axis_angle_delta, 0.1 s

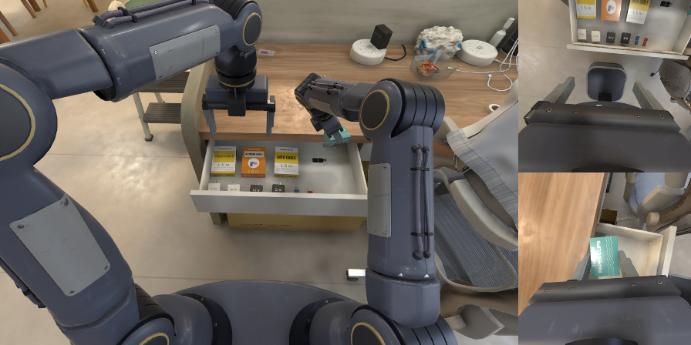R 637 -229 201, 14 -51 -85, -96 -28 1, 49. L 442 54 415, 0 0 -100, 0 -100 0, 110. Camera 45 2 829, 57 2 -82, 3 -100 0

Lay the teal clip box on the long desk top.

right position: 5.8 0.6 -0.6; rotation: 0.00 -0.04 1.00 11.5; gripper: 3.9
left position: 0.0 0.0 0.0
